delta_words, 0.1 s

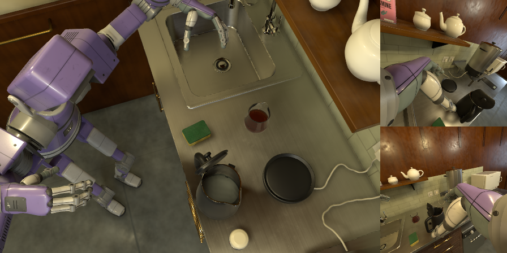R -289 715 208, 49 67 56, 86 -27 -43, 90, tips 15 -6 124, 21 99 126, 4 100 125, -12 100 122. L 21 769 614, 5 61 -79, -100 2 -6, 90, tips 15 6 124, 21 -99 126, 4 -100 125, -13 -100 122. Camera 1177, -3 91 42, 100 3 0

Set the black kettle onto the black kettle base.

R right 9 down 14 near 10 tipaway 4 cw 5 tipleft 1 close 21t500513500i500488500m500488500r500488500 L right 12 down 7 near 24 cw 1 close 21t500487500i500512500m500512500r500512500
